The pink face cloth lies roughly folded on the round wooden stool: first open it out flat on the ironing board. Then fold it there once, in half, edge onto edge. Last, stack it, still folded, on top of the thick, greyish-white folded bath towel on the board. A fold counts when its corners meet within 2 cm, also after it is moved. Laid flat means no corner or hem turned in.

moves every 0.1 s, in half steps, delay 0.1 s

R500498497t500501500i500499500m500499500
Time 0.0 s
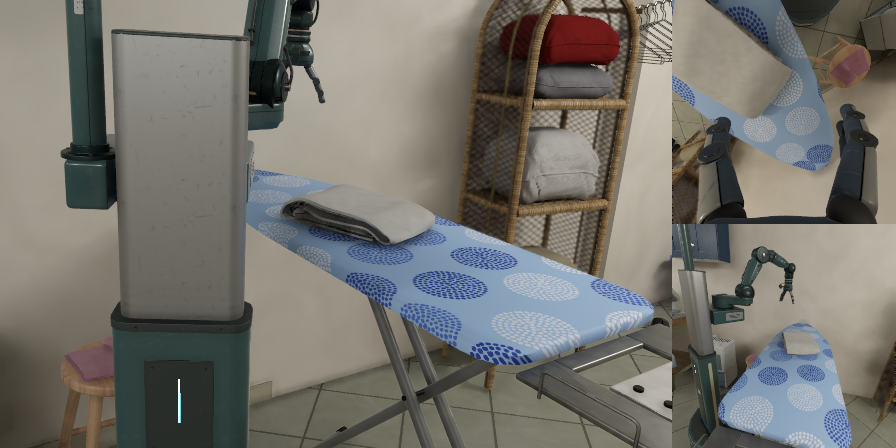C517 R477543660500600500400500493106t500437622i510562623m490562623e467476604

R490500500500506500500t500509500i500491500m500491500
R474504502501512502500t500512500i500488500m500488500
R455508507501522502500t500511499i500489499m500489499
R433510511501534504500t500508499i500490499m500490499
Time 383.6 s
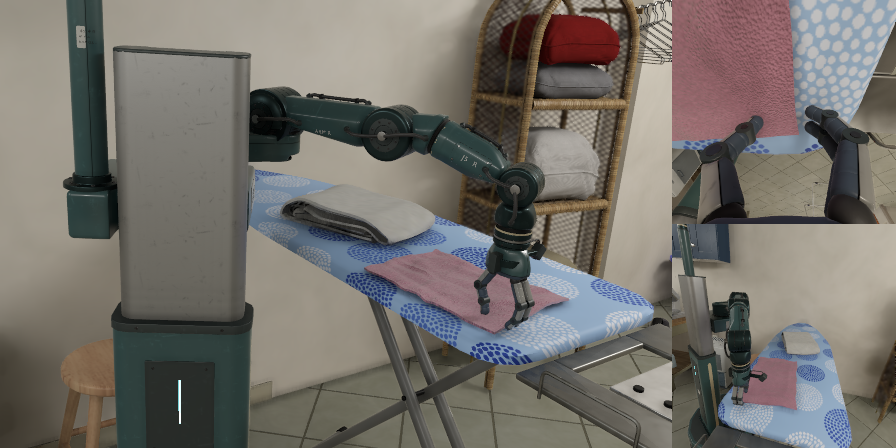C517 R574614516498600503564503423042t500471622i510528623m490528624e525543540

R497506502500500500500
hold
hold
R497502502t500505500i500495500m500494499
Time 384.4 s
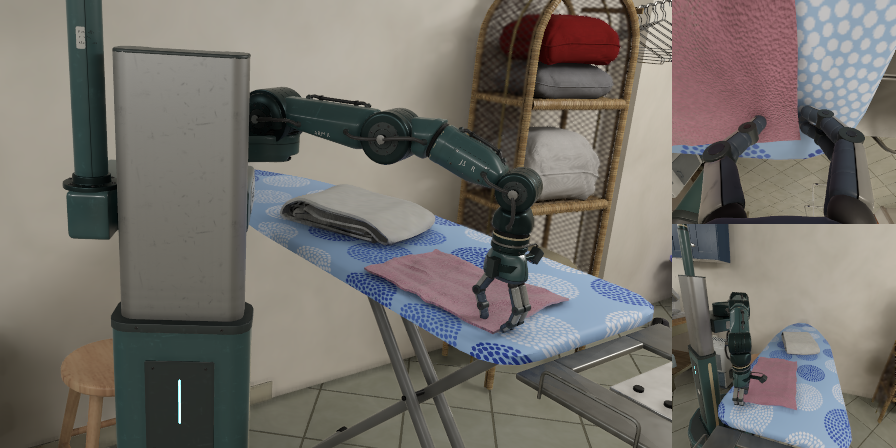C517 R574615517498600503564504423033t500475622i510523623m490523623e525544540

R495500504i500495500m500495500
R495500504t500505500i500495500m500495500
Rt500505500i500495500m500495500
R496500505t500505500i500495500m500495500
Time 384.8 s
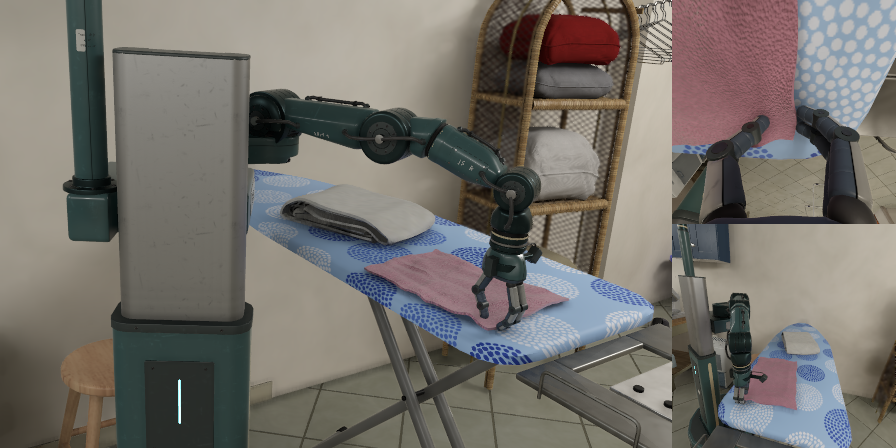C517 R573615517498600503564504423025t500479622i510519623m490517623e525544541

R495502506t500505500i500494500m500495500
R495502506t500506500m500495500
Rt500506500i500498499m500494500
R495502506t500504500m500494500
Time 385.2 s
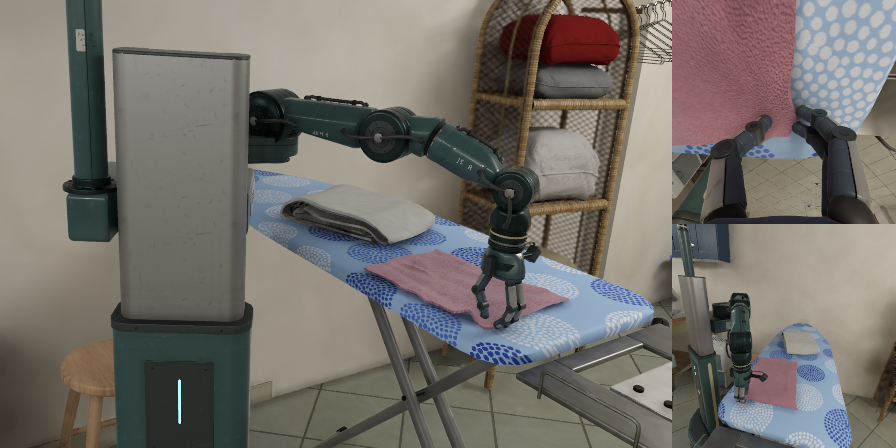C517 R573615518498600503564503423020t500481623i510519624m490514624e524543541

R495502506t500501499m500493499
R494502505m500492499
Ri500499500m500492499
R497502502m500492499
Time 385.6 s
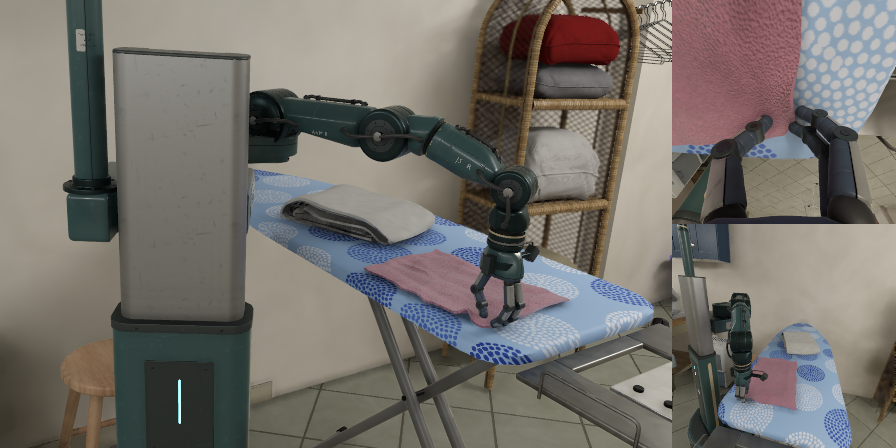C517 R573615518498600503564503423018t500481623i510518623m490510624e524543542

Rm500492499
Rm500492499
Rm500492499
Rt500513496i500490497m500490495
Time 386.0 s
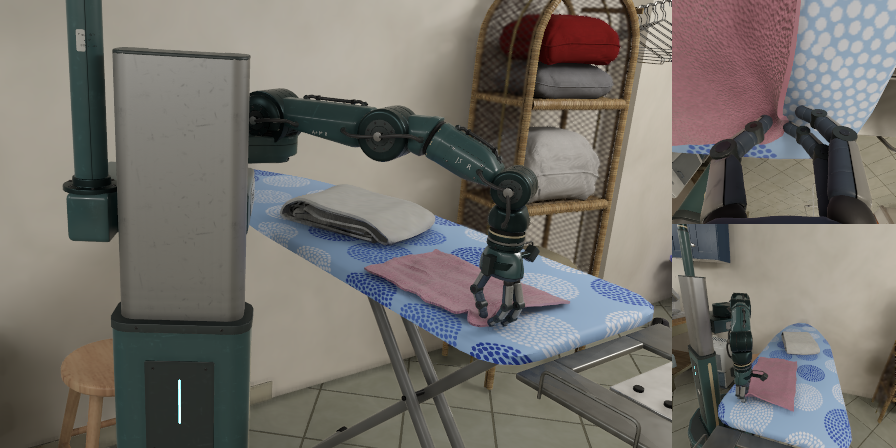C517 R573615518498600503564504423015t500481622i510518623m490504624e524543542

Rt500525488i500480492m500482489
Rt500532481i500474488m500477484
Rm500476484
Ri500483492
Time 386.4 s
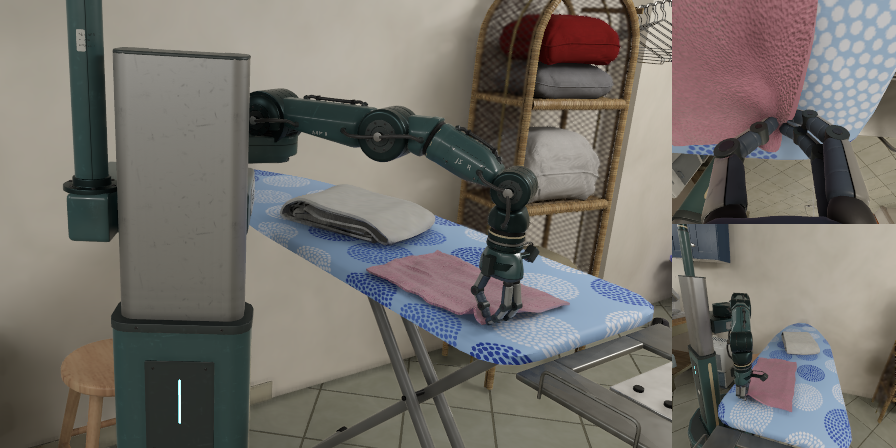C517 R573615518498600503564504423002t500487620i510507620m490501623e524543542

hold
R496496505500502500500
R494486515499506498500
R492474526498510497500t500528483
R489464539496516498500
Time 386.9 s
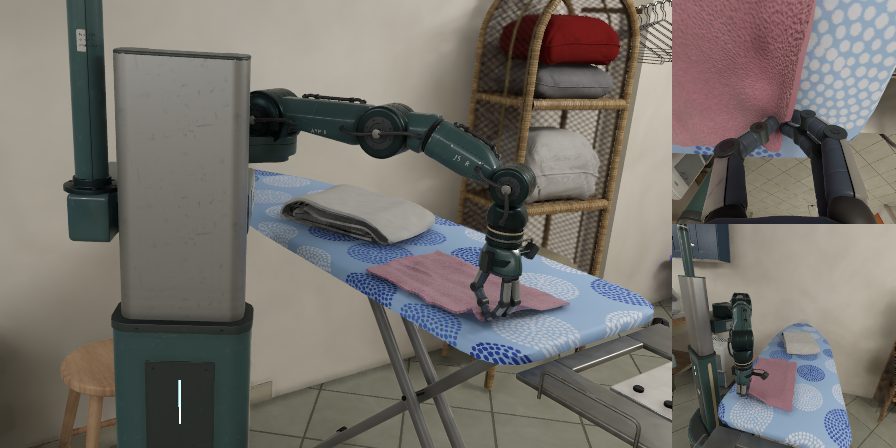C517 R572612521499600502561502421001t500487620i510505620m490501623e522541545

R485462547496520498500
R480470553496522498500
R478480557496524498500
R476490561494524499500e470488553
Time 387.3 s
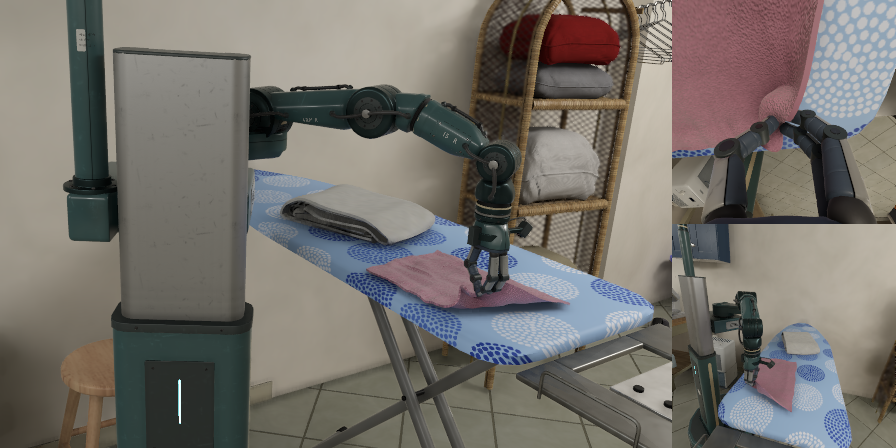C517 R569606530501600499549499413001t500488620i510505620m490501623e519535553

R476496561494524499500e468494553
R476496561494524499500
R476496561496524498500
R475498560496524498500
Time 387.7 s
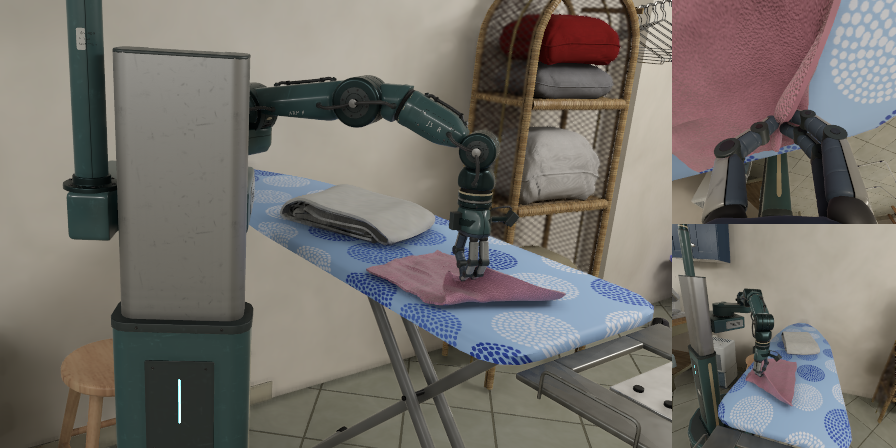C517 R564605544501600495532495405001t500488620i510505620m490501623e512533564

R472496559494522499500
R467498556493516498500
R461496551490504497500
R451496538490488497500
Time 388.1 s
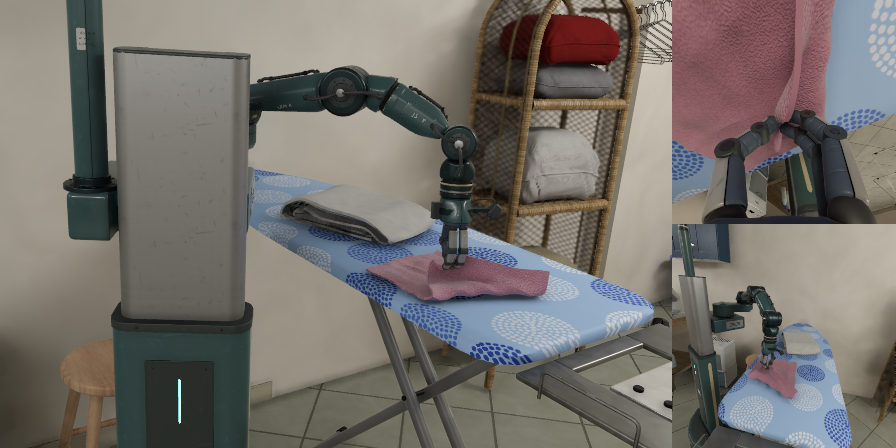C517 R558605556502600490518490402001t500488620i510505620m490501623e505529573

R447494526490478497500
R455492514492476499500
R469494506494480499500
R486498501
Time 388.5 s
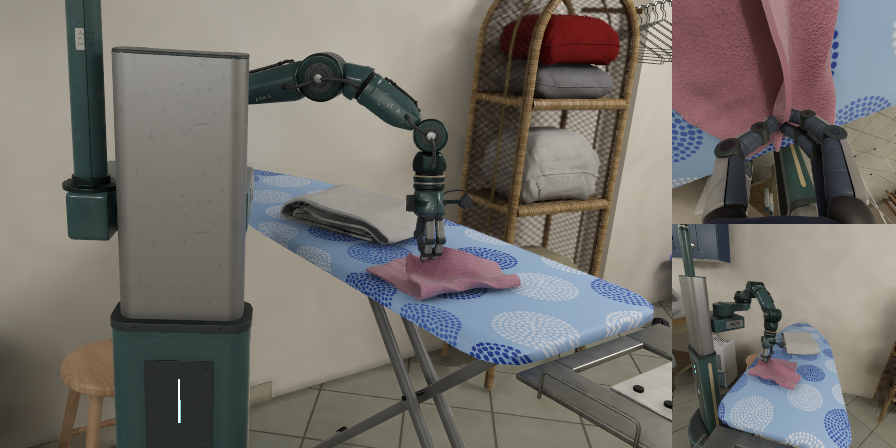C517 R548604561506599484532483407001t500488620i510505620m490501623e494524579

hold
hold
hold
R499498498
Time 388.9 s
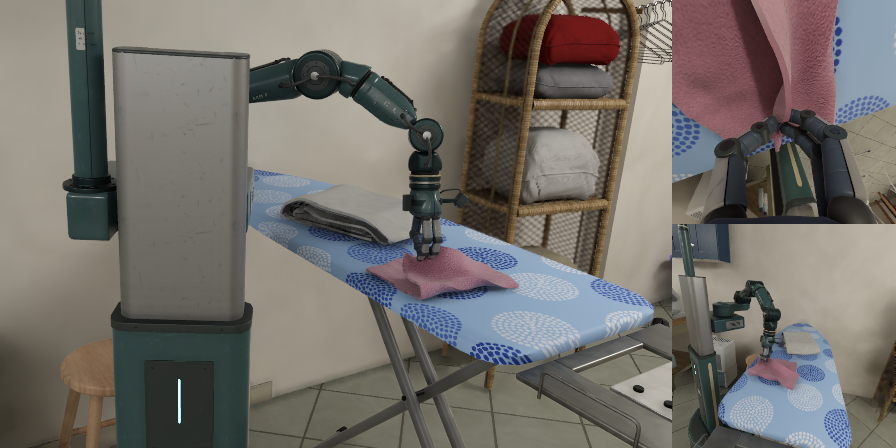C517 R547604562506598484535483408001t500488620i510505620m490501623e492523580

R500498497
hold
hold
R500500500500498500500
R497500500
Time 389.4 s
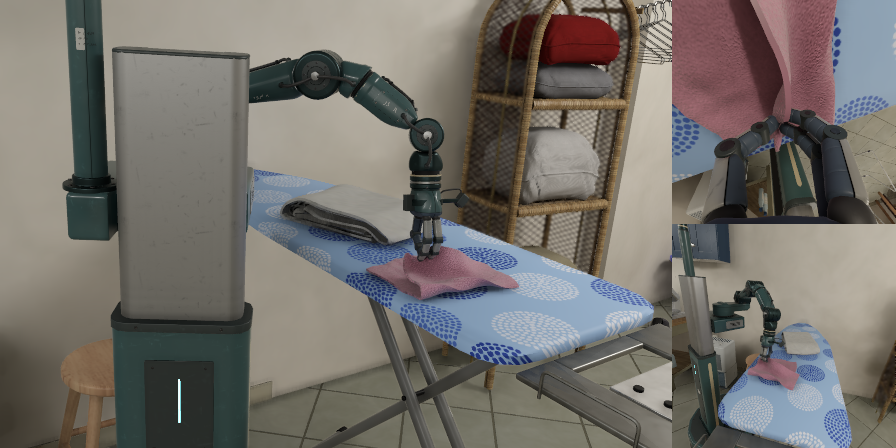C517 R548603561506598484535483408001t500488620i510505620m490501623e493523579

R487498500500492500500
R477498500500484500500
R469498499500480500500e472492496
R466498498500478500500
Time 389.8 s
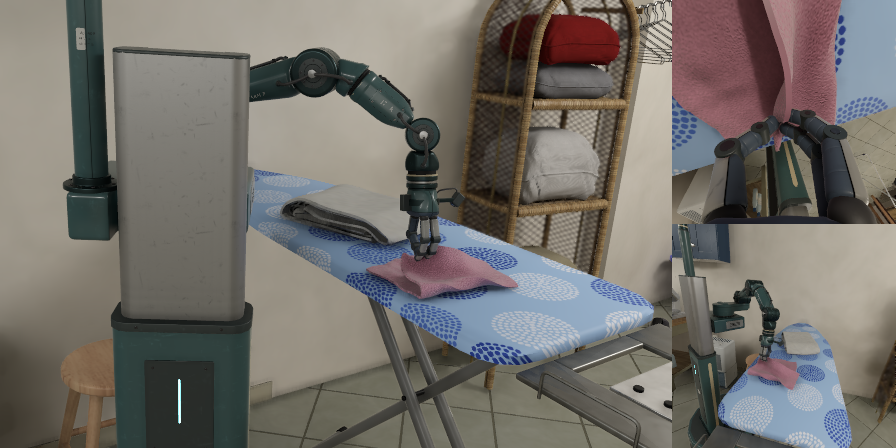C517 R544603561508598484542483411001t500488620i510505620m490501623e488521579

R466500496500476500500
R468504494500476500500
R472506494500478500500
R477506493500482500500
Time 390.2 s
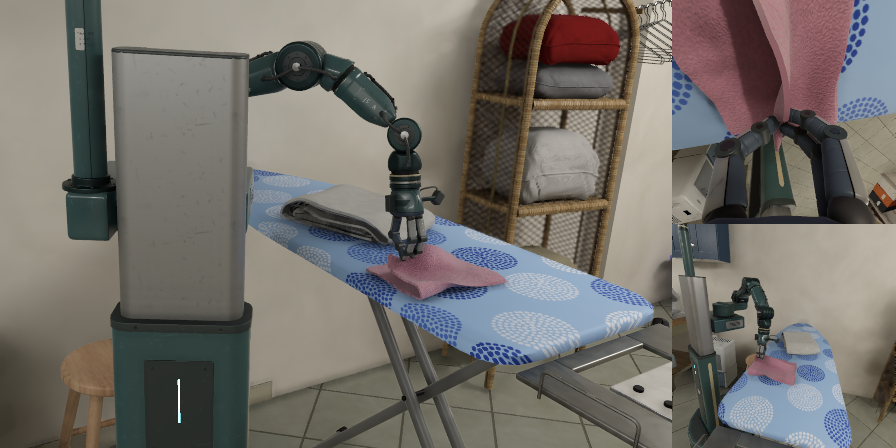C517 R537604561511598486558482420001t500488620i510505620m490501623e482518577

R486504495500488500500m500475484
hold
hold
hold
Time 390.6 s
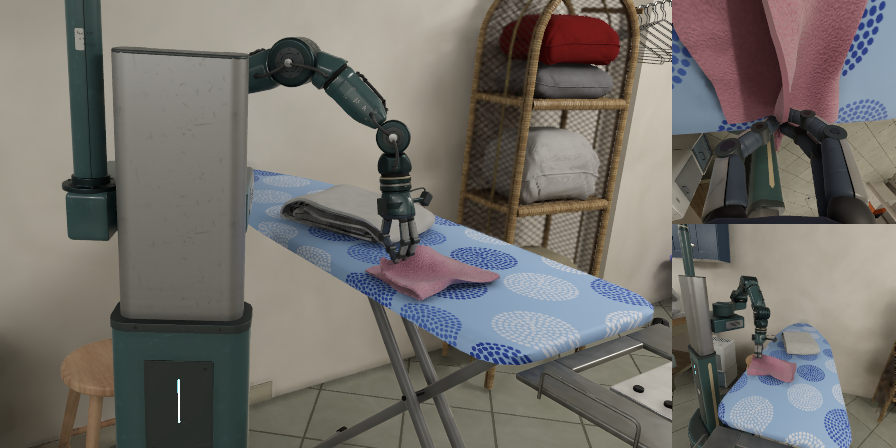C517 R535605560512598487563482424001t500488620i510505620m490501623e481518577

hold
R500500500
R501500502
R508504507501502502500
R513506513501504502500
R514510515501506502500
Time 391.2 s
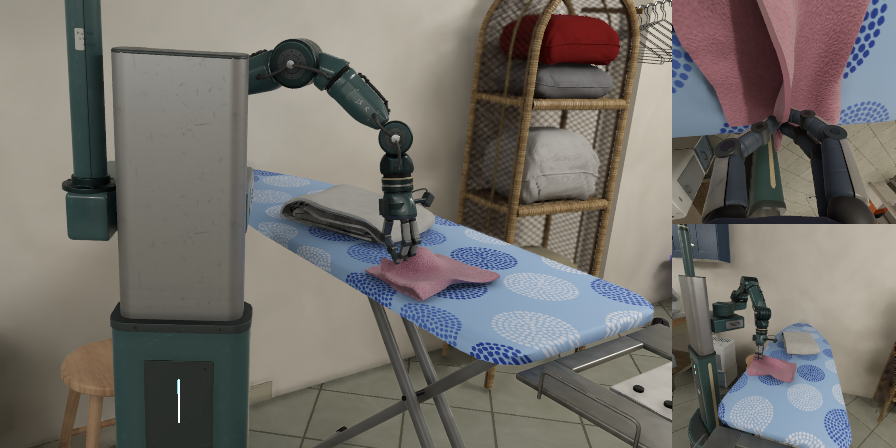C517 R536605561511599487562483424001t500488620i510505620m490501623e482519577

R508514514502504503500
R504516512503502500500
R500518510503502500500
R496518508
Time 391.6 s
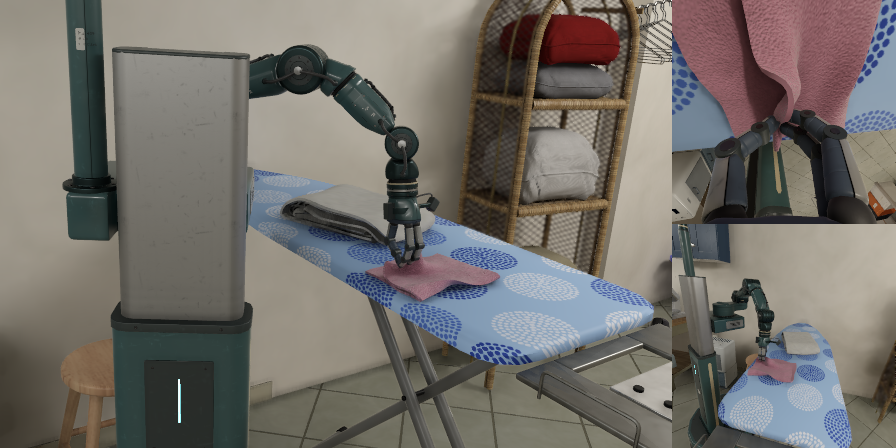C517 R538609564509599489560485421001t500488620i510505620m490501623e485522579

R498518507501502502500
R498512504
R500504500
hold
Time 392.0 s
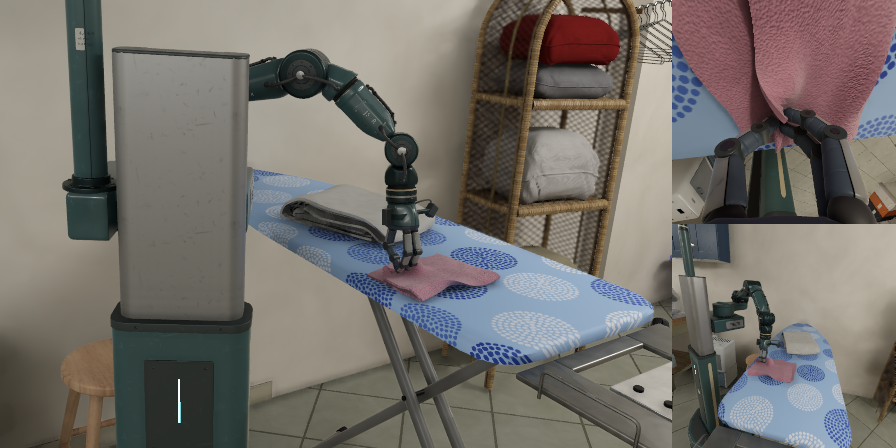C517 R537612565508599489559486421001t500488620i510506620m490501623e486523579

hold
R498500501m500476484
R498500501503500500500t500518490i500493496m500487491
R498498501504500502500t500499499i500509502m500509499
R498498501504500502500t500485502i500521503m500524500
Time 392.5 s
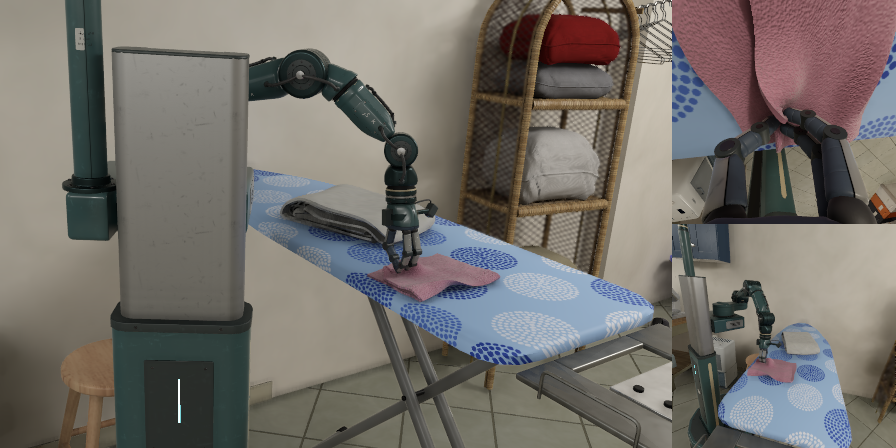C517 R537611565508599490559487420002t500488620i510507620m490502623e486523579

R498500501502500503500t500482502i500521502m500526500
R498500501502500503500t500484502m500521501
R498498501504500502500t500493500i500507500m500510500
R498498501t500498500m500503500
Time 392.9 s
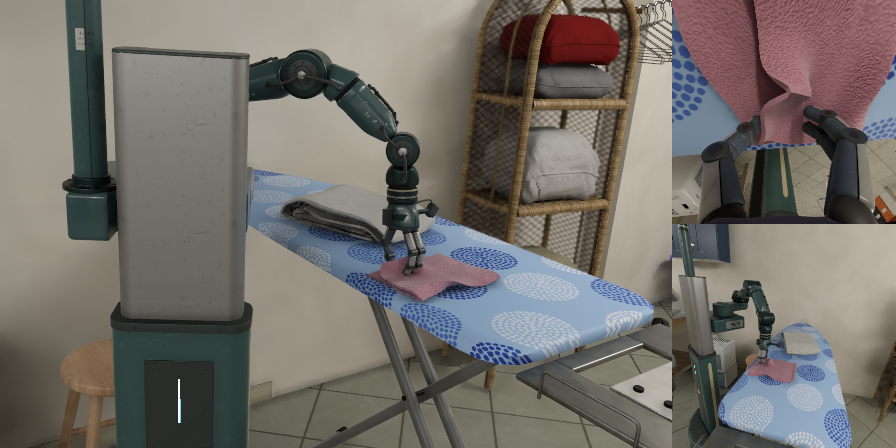C517 R537611566506600492560490420041t500472622i510527623m490527623e487523579

R497500502502500503500
hold
hold
R500498500502500499500
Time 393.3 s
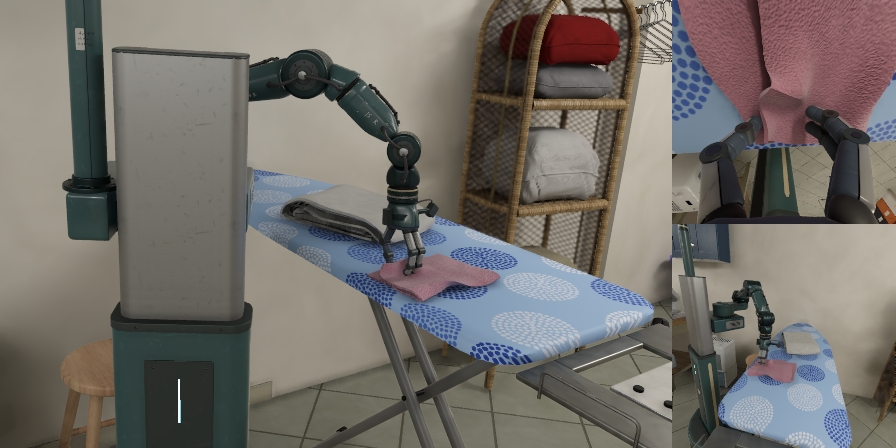C517 R537611566504600494560493420043t500471622i510528623m490529623e487523578

hold
hold
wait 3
R490500507501500502500
R482500516502500503500
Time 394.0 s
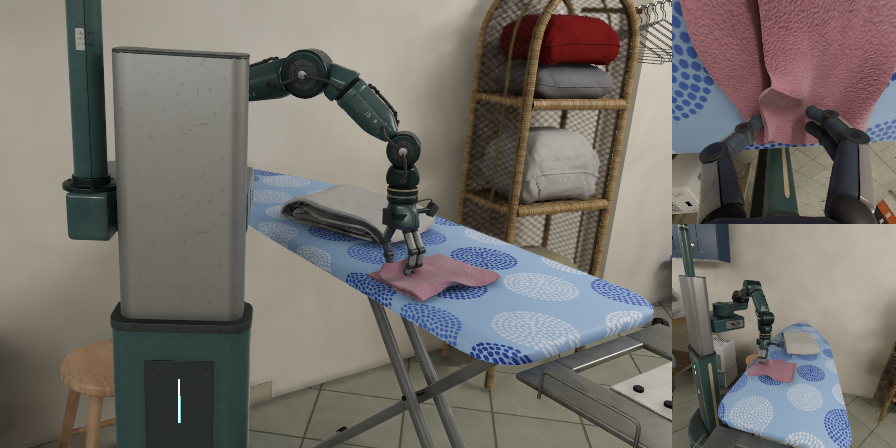C517 R537611566505600495560493420043t500471622i510528623m490529623e487523578

R480498520502500503500
R480492520504500502500
R485478517504500502500
R491464515502500503500
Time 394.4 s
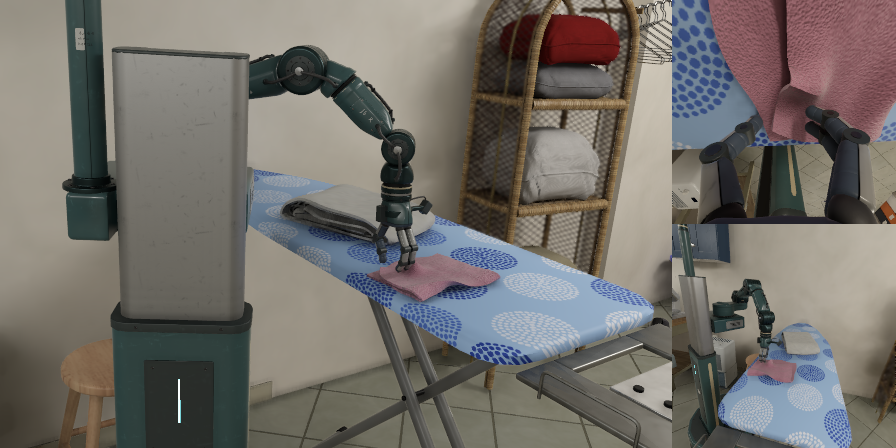C517 R532610571503600497560496420043t500471622i510528623m490529623e484520580

R500452513504500505500e486480505
R509448515505500504500
R536462520
R560480529501502502500
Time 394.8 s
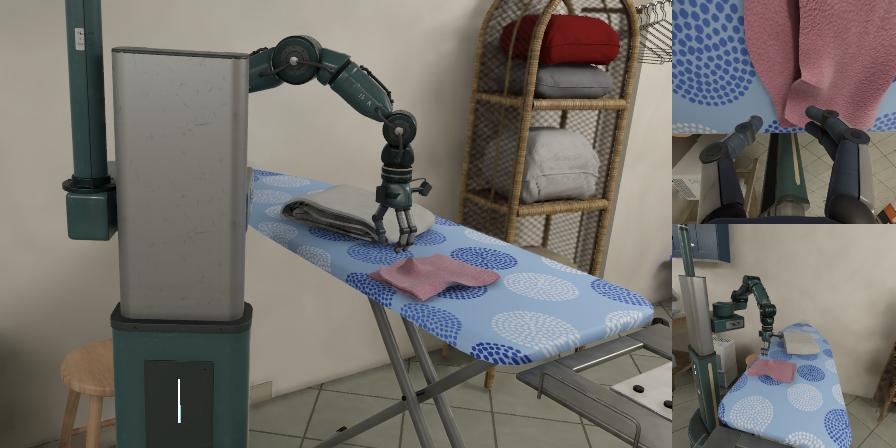C517 R534600575501600500560499420043t500471622i510528623m490529623e484517582

R575492535
R578496536
R574496534
R567496531502502499500
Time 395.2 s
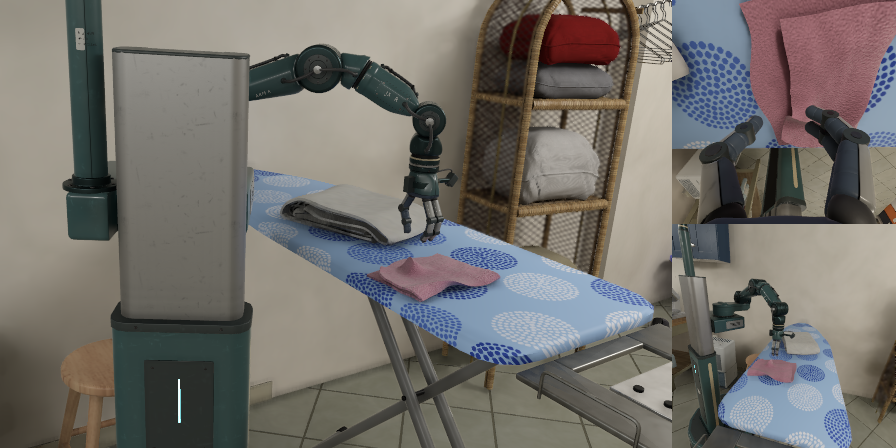C517 R550598582500600500559500419043t500471622i510528623m490529623e497523586

R552496525
R536498518
R517498509
hold
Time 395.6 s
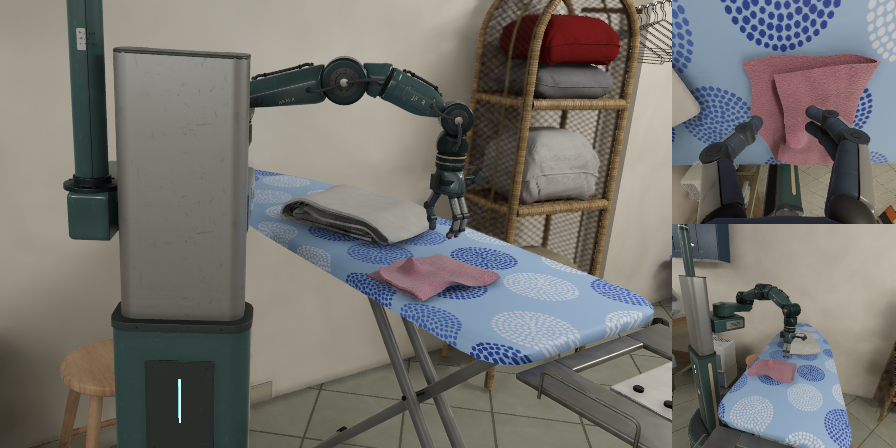C517 R560597587500600500558500419043t500471622i510528623m490529623e504526587

hold
hold
R500512497498496497500t500498500i500502501m500502500
R501526494495492496500
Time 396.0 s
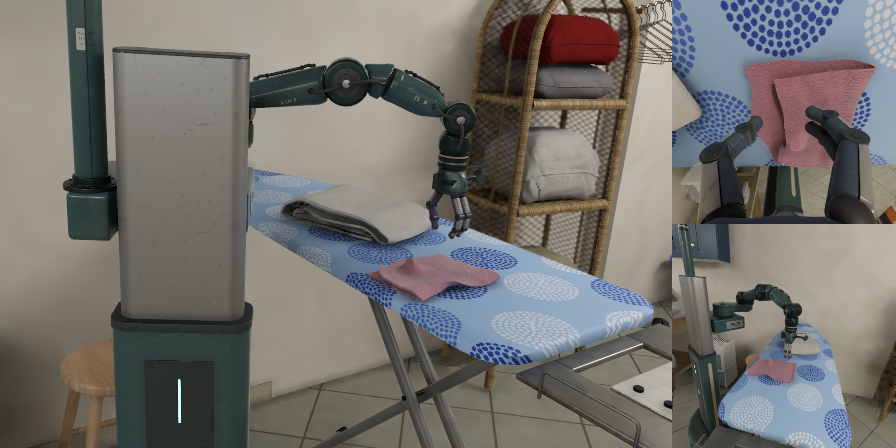C517 R561598587500600500559500419043t500471622i510528623m490529623e505527588

R499536496495490496500i500502500
R500542493495488496500
R500538493496490495500e501528502
R499532496498492497500
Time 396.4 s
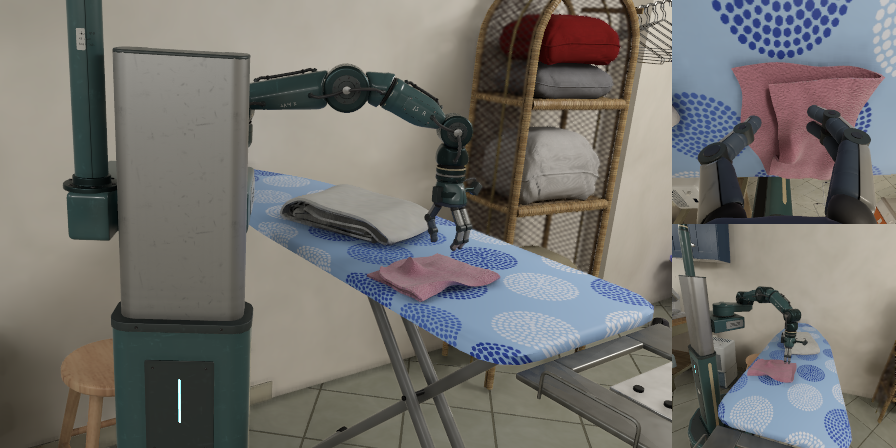C517 R561605586503600497564496424046t500469622i510530623m490530623e505530588

R499526498
R499522498
R499520498
R497518500
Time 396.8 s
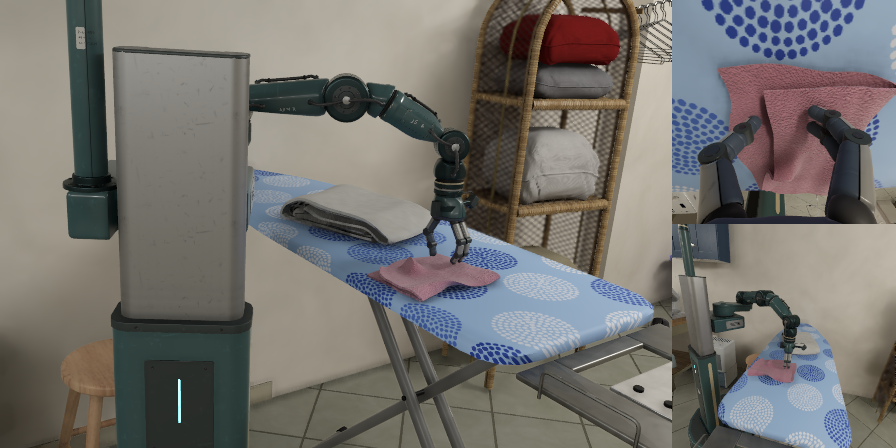C517 R562612586504600496567494426047t500469622i510530623m490530623e506535588

R497510500
hold
hold
R499500498t500505500i500495500m500495500
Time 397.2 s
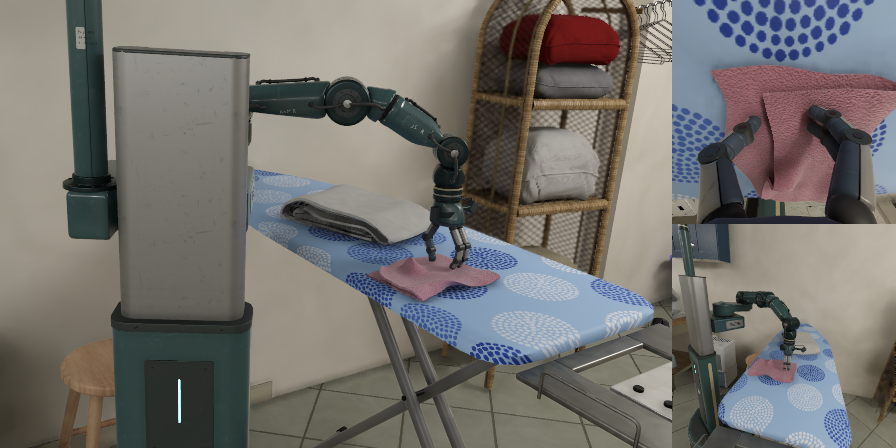C517 R562614586504600496567494426047t500469622i510531623m490530623e506536588

R500500497
Rt500505500m500495500
R500502497t500505500i500495500m500495500
R500502497t500505500i500495500m500495500
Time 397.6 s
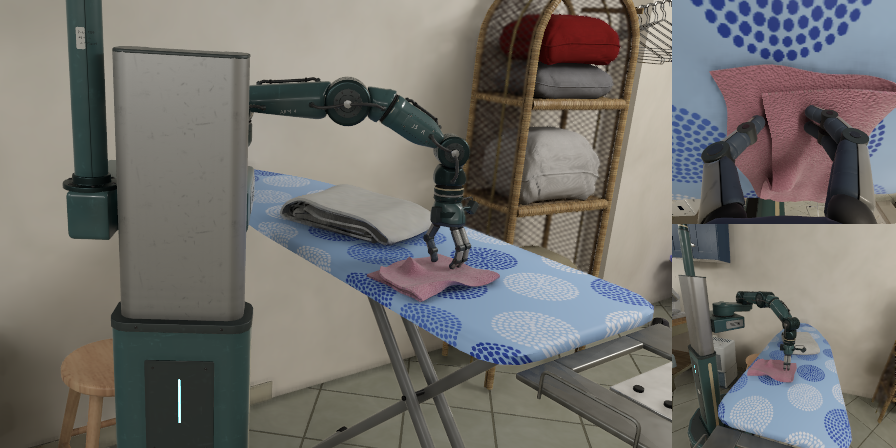C517 R562614585504600496567494426039t500473622i510527623m490527623e506536588

R500500497t500505500m500495500
R500500497t500505500i500495500m500495500
R500500497t500505500i500495500m500495500
R500500497t500506500m500495500
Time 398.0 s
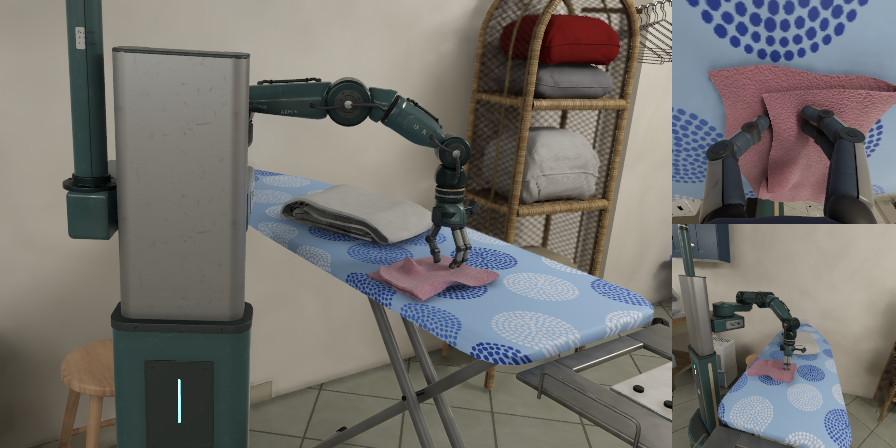C517 R563614585504600496567494426031t500478623i510524623m490523623e507536588

R500500497i500495500m500494500
R502500496t500502499i500495500m500494500
R501498494i500494500m500494500
Rm500493499
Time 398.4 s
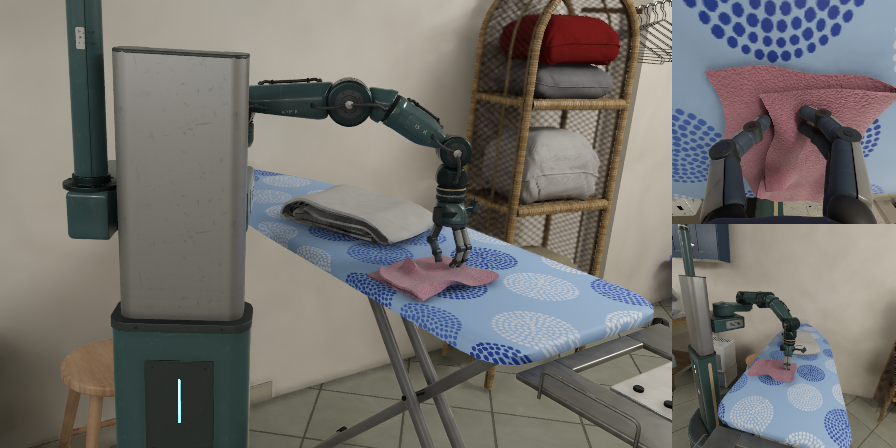C517 R563614584504600496567494426027t500478623i510521624m490519624e507536587

R500500497i500494499m500493499
R502498496t500501499i500493499m500493499
hold
Ri500494500m500494500
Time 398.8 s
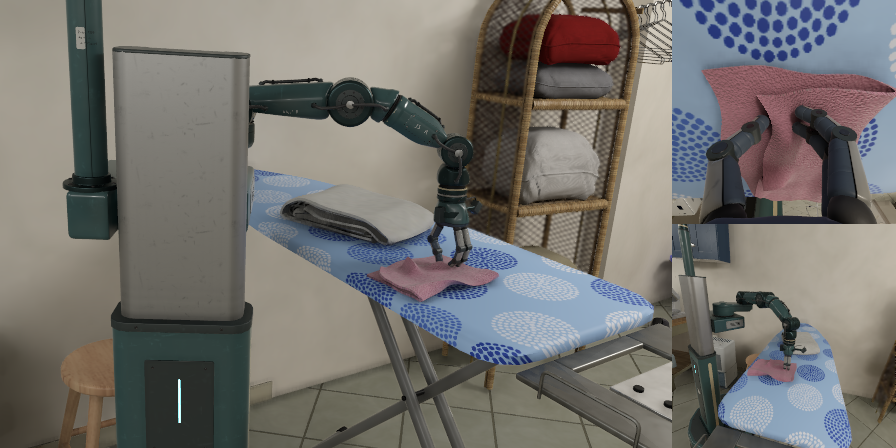C517 R564613584504600496567494426023t500477622i510516623m490513623e507536587

Rt500501500i500495500m500494500
Rt500501500i500494500m500494500
Ri500494499m500492499
Rt500501500i500494500m500492499
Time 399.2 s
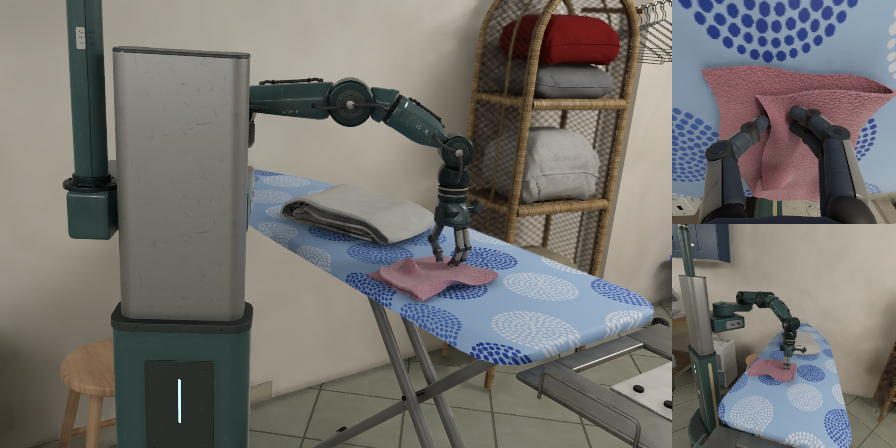C517 R564613584504600496567494426020t500476622i510511624m490511625e507536587

Ri500494500m500491499
Ri500494500m500495499
Ri500494499m500497498
R497500500i500494500m500497498
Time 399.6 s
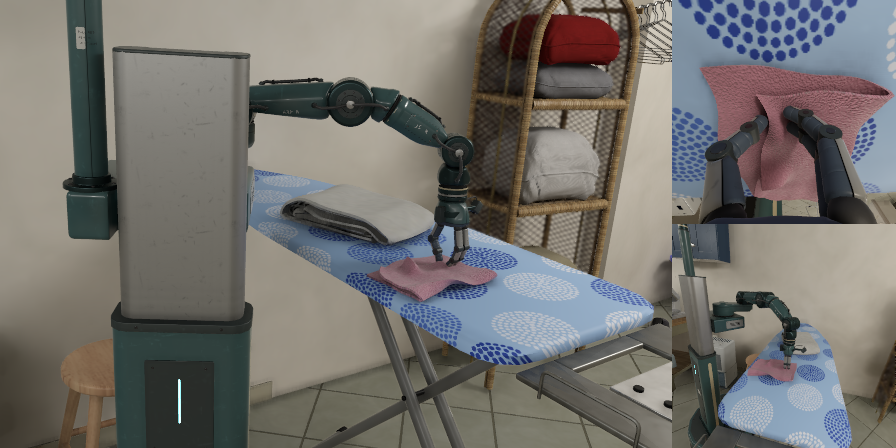C517 R564613584504600496567494426016t500476623i510504624m490508625e507536587

R497498500i500499499m500494497
R499496498t500515495i500491495m500485494
R499496498t500527489i500483489m500476488
R499494498t500532483i500479486m500473484
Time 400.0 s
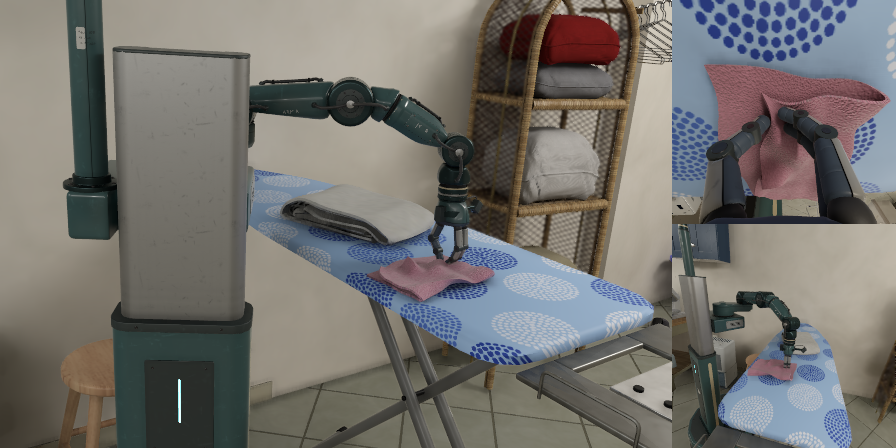C517 R564613584504600496567494426003t500482621i510498621m490502622e507536587

R498490501t500526485i500481488
R497488502i500488493m500479487
R497486502
R498484504m500478487
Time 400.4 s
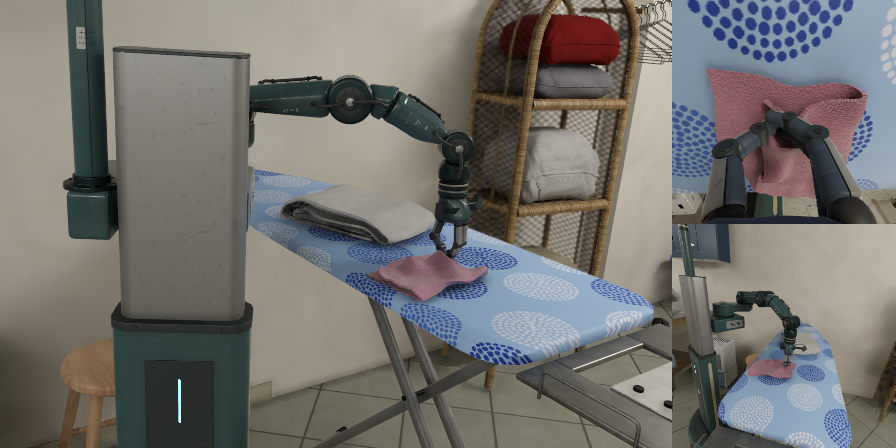C517 R564611584504600496567494426000t500488619i510489616m490499621e507535587

R500484503t500524486i500490493
R500486503
R498490501m500478486
Ri500490493
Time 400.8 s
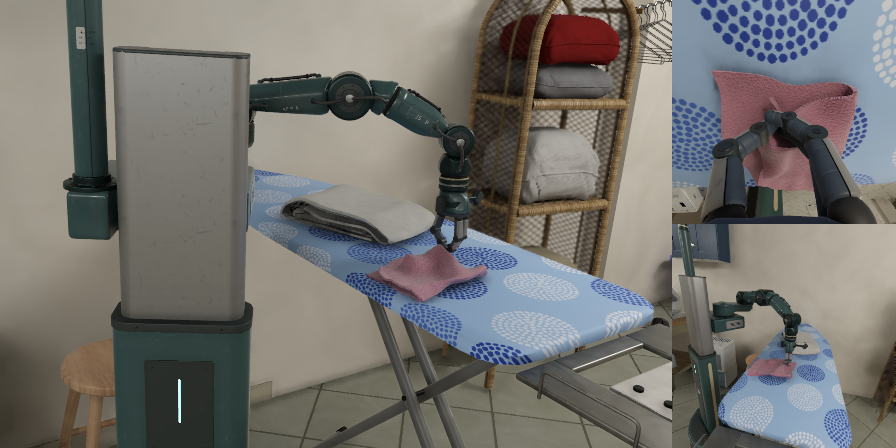C517 R564608585504600496567494426000t500488619i510488617m490498621e507533588

hold
hold
R500498507
R502496516
R502496519
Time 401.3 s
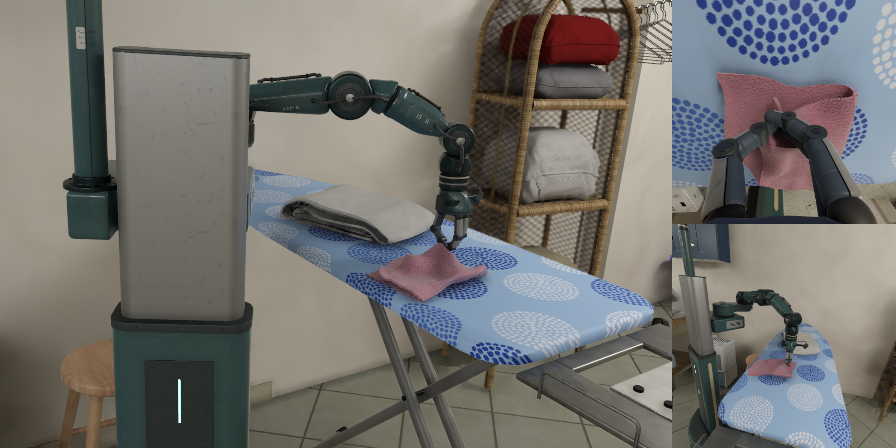C517 R564608586504600496567494426000t500488619i510488617m490498621e507533588

R502496519
R500500520
R497506520
R496508518
